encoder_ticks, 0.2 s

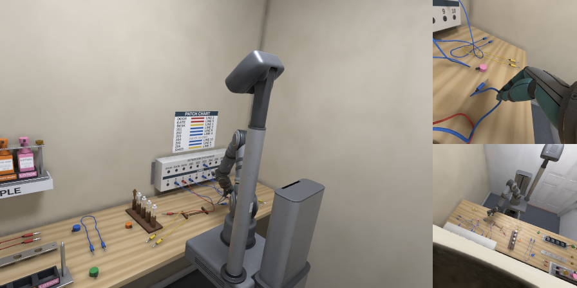R joints 39 23 10 126 91 -32 -21, 397 -277 111, 36 -6 -93, -23 -97 -2, 0, tips 12 35 106, 14 44 106, 6 38 53. Torso joints 577. Base. Camera -471 729 777, 68 -69 -26, -68 -72 11
2493,2304,2167,3476,3087,1681,1814,0,12,35,106,14,44,106,6,38,53,577,0,0,2048

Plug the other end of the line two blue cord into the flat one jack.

2484,2346,2149,3508,3042,1655,1849,0,15,56,98,18,23,97,6,38,53,577,0,0,2048
